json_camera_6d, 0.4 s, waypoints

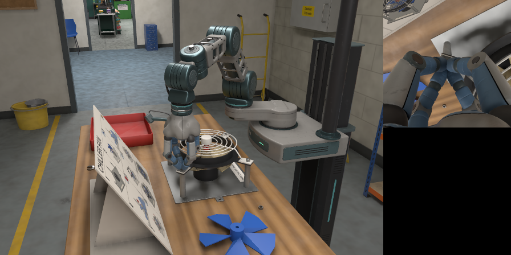R -27 105 994, 0 92 38, 84 -21 50, 2, tips 0 -11 156, 10 0 156, 0 10 157, -11 0 156. Base. Camera 597, -1 -92 -38
{"arm": {"position": [-0.027, 0.105, 0.994], "rotation": [-0.543, -0.322, 0.776, 0.840, -0.207, 0.502], "gripper": 0.002, "thumb": [0.000, -0.011, 0.156], "index": [0.010, 0.000, 0.156], "middle": [0.000, 0.010, 0.157], "ring": [-0.011, 0.000, 0.156]}, "base": [0.000, 0.000, 0.000]}

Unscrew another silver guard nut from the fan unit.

{"arm": {"position": [-0.027, 0.101, 0.992], "rotation": [0.228, -0.377, 0.898, 0.974, 0.087, -0.211], "gripper": 0.000, "thumb": [0.000, -0.009, 0.156], "index": [0.007, 0.000, 0.155], "middle": [0.000, 0.007, 0.154], "ring": [-0.008, 0.000, 0.155]}, "base": [0.000, 0.000, 0.000]}
